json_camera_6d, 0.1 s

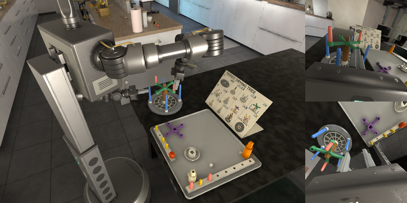R 140 -98 1149, -12 76 63, -1 64 -77, 39. L -41 -76 1314, 99 -14 9, 16 63 -76, 0. Base. Camera 1753, -5 -77 -64
{"right": {"position": [0.140, -0.098, 1.149], "rotation": [0.992, 0.103, 0.070, -0.012, 0.638, -0.770], "gripper": 0.039}, "left": {"position": [-0.041, -0.076, 1.314], "rotation": [-0.047, -0.768, -0.639, 0.159, 0.626, -0.764], "gripper": 0.000}, "base": [0.000, 0.000, 0.000]}

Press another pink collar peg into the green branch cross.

{"right": {"position": [0.166, -0.050, 1.117], "rotation": [0.995, 0.084, 0.055, -0.012, 0.640, -0.769], "gripper": 0.039}, "left": {"position": [-0.001, -0.077, 1.307], "rotation": [-0.047, -0.768, -0.639, 0.208, 0.618, -0.758], "gripper": 0.000}, "base": [0.000, 0.000, 0.000]}
